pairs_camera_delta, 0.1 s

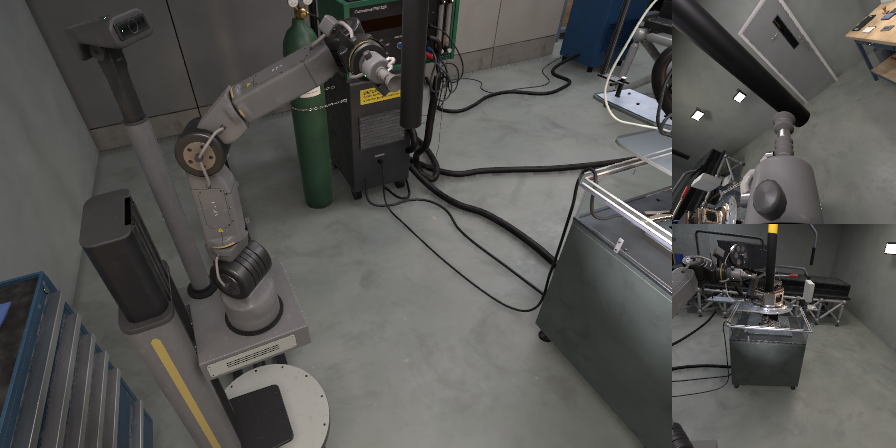R 88 -207 629, 33 59 -74, -78 61 14, 40. Camera 1015, -7 -77 -64

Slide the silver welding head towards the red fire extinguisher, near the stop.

position x=+6 y=+6 z=-8
